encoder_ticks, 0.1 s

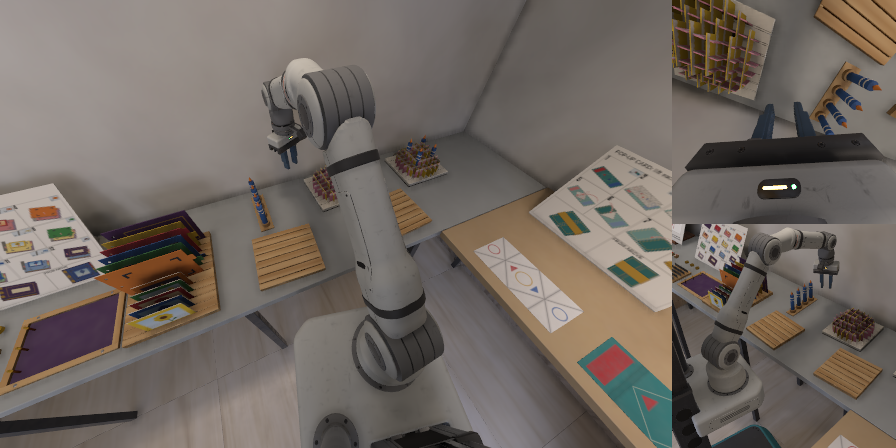R joints -15 37 76 0 66 -26, 666 166 987, 1 0 -100, -67 75 0, 28. Torso joints 458. Camera -3 135 1482, 60 -12 -79, -19 -98 0
1873,2473,2915,2047,2799,1748,28,458

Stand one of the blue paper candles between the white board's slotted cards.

1814,2487,2889,2047,2811,1739,29,458
